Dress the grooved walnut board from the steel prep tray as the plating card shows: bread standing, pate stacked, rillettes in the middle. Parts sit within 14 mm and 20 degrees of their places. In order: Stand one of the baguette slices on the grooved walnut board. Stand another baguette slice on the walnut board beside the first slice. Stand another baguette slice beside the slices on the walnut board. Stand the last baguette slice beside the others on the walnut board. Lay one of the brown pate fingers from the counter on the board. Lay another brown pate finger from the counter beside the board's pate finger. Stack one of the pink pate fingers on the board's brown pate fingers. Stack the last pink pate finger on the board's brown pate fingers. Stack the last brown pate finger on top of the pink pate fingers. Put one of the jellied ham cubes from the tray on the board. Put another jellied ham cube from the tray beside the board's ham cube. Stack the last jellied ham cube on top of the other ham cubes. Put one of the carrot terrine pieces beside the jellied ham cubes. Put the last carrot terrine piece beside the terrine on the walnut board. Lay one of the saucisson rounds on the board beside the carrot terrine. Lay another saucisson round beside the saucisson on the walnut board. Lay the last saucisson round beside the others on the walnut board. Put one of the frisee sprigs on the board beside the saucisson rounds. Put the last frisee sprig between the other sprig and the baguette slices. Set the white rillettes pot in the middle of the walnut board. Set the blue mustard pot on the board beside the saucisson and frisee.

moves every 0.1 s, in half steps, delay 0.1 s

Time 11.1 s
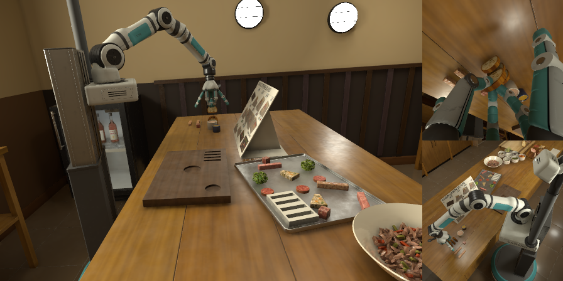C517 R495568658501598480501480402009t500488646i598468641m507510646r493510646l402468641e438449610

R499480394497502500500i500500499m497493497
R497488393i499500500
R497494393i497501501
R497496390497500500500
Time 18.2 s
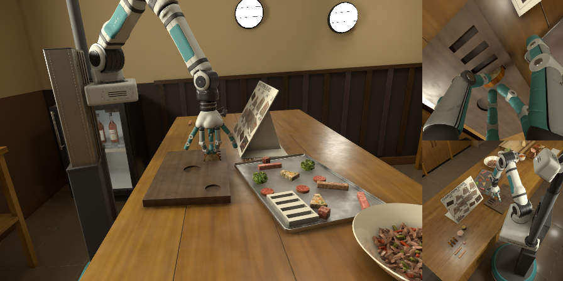C517 R493578486500600499498499400019t500482647i591470644m510514646r490514647l402468641e443433517

R497436559t500499500i515495490m501501500r499501500l489496491
R498450582497500500500i512496491m501501500
R499468595t500499500i508497493m501501500r499502500l495498495
R500482600497500500500i505498495m501501500l496499497
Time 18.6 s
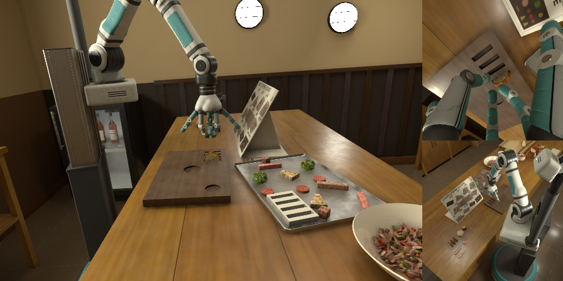C517 R493566500500600498498498400022t500481647i609465633m511515646r489515647l391464632e437423527

R499490602497500500500t500499500m501501500
R499494605497500500500i502500499m501501500
R499496605t500499500m501501500r499501500
R499498605498500499500t500499500
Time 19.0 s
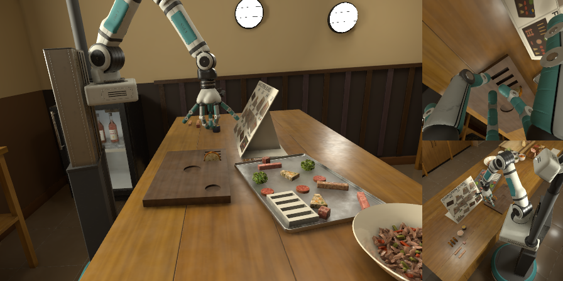C517 R493564523500600495498495400024t500480647i613463629m512516646r488516647l387463629e436419539

R498498604497500500500t500499500m501501500
R499498602497500500500t500499500
R499500602t500499500m501501500r499501500
R499498605498500499500t500499500
